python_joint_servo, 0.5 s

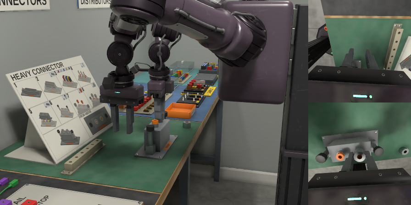R joints 121 11 -114 122 -63 17 -161, 334 -21 108, 0 -6 -100, -2 -100 6, 30. L joints 126 55 -123 130 -75 14 -113, 371 218 132, 0 0 -100, 100 -8 0, 31. Torso joints 739. Base. Camera 11 1108 464, 28 -92 -26, -96 -29 0
right.servo_j([2.106, 0.187, -1.996, 2.129, -1.093, 0.301, -2.805])
right.gripper.move(0.030)
left.servo_j([2.195, 0.953, -2.139, 2.272, -1.317, 0.236, -1.976])
left.gripper.move(0.031)
torso.move(0.739)
base.move(0.000, 0.000, 0.000)

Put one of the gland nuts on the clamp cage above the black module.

right.servo_j([2.097, 0.247, -2.002, 2.162, -1.057, 0.264, -2.819])
right.gripper.move(0.000)
